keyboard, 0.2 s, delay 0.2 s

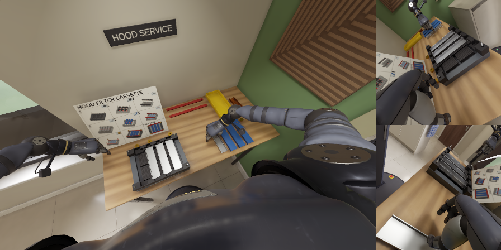R 149 695 335, 0 100 -1, -92 0 -39, 31, tips 15 15 124, 15 79 126, 6 43 74, -10 40 66, -21 40 59. L -433 610 198, 0 100 0, -93 0 -38, 40, tips 15 -9 124, 15 -84 126, 6 -44 74, -10 -40 66, -21 -39 60. Base. Head -18 58. Camera 747, 0 85 53, 100 0 0

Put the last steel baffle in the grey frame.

R> d8 f1 w3 L> x1
